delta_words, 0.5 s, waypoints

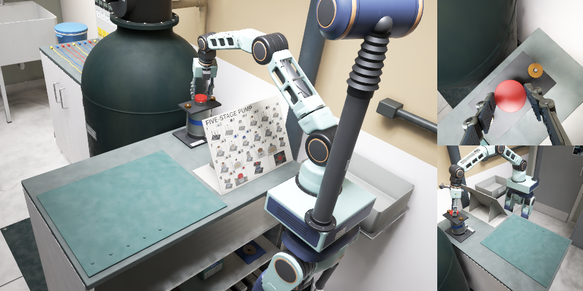R -16 756 1559, -6 96 28, 98 1 19, 56. Base. Camera 974, 5 55 84, 100 -8 0

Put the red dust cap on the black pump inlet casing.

R left 1 down 14 near 1 tipaway 0 close 11 B500500500
